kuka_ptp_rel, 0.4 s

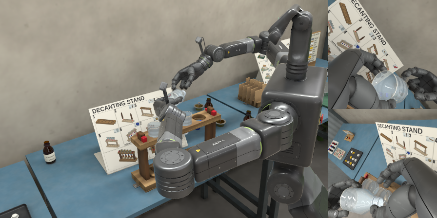R joints 106 63 -100 120 -79 30 -88, 437 -78 369, -13 93 -35, 93 -1 -36, 41, tips 15 19 125, 24 74 125, 6 75 125, -10 41 65, -22 40 59. L joints 87 59 -90 126 51 -18 138, 427 26 356, -6 -99 -11, -95 2 31, 49, tips 15 -13 124, 24 -77 125, 6 -77 125, -10 -43 56, -22 -42 51. Torso joints 339. Base. Camera -87 1074 910, 42 -79 -45, -89 -45 -4

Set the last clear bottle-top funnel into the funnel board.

R: PTP_REL {A1 2.89, A2 3.88, A3 1.55, A4 -1.50, A5 0.15, A6 11.03, A7 -12.24}
R: GRIP(40.6)
R: SET_ring({ring_x 0.0, ring_y -1.1, ring_z 1.1})
L: PTP_REL {A1 13.87, A2 -6.11, A3 -9.44, A4 -1.49, A5 11.64, A6 -4.55, A7 -15.12}
L: GRIP(34.1)
